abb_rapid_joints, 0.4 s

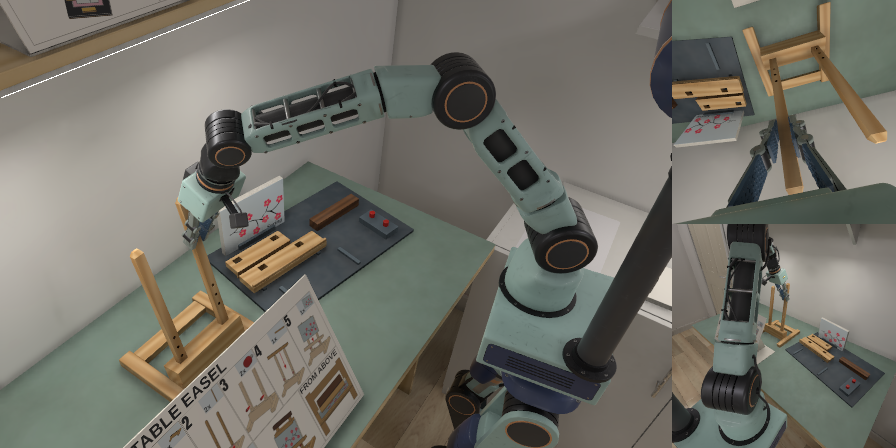R joints -22 35 9 73 -24 56 49, 653 246 293, 39 -7 -92, 16 99 -1, 19. Torso joints 434. Base. Camera 116 850 1003, 29 -70 -66, -91 -41 4
MoveAbsJ [-21.5,35.1,9.4,72.9,-24.2,55.7,48.7], vmax, fine, tool0;
g_MoveTo 18.9;
Set_torso [433.7];
Set_base [0.0,0.0,0.0];

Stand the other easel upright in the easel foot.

MoveAbsJ [-21.7,35.6,9.3,72.3,-24.4,56.2,48.8], vmax, fine, tool0;
g_MoveTo 0.0;
